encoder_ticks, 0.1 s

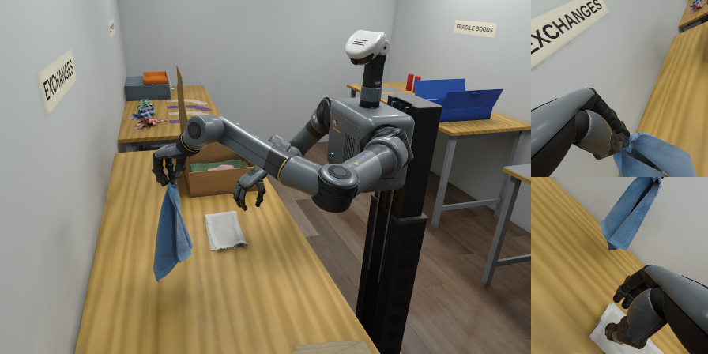R joints 15 42 -48 142 10 -91 57, 422 -76 189, 1 2 -100, 98 19 1, 34, tips 17 21 123, 26 72 125, 6 72 124, -15 72 121. L joints 71 54 -51 95 76 -58 14, 688 71 380, 13 -12 -98, -74 64 -18, 0, tips 17 -39 123, 23 -47 124, 6 -52 125, -13 -47 121. Torso joints 719. Base. Camera 691 1153 860, -23 -88 -41, -97 25 1
2221,2529,1500,3666,2158,1012,2695,34,17,21,123,26,72,125,6,72,124,-15,72,121,2853,2661,1467,3128,2915,1392,2213,0,17,-39,123,23,-47,124,6,-52,125,-13,-47,121,719,0,0,2048

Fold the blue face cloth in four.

2222,2529,1501,3667,2159,1010,2695,34,17,21,123,26,72,125,6,72,124,-15,72,121,2823,2683,1455,3160,2895,1438,2225,0,22,-72,106,22,-29,115,6,-39,119,-13,-47,121,718,0,0,2048
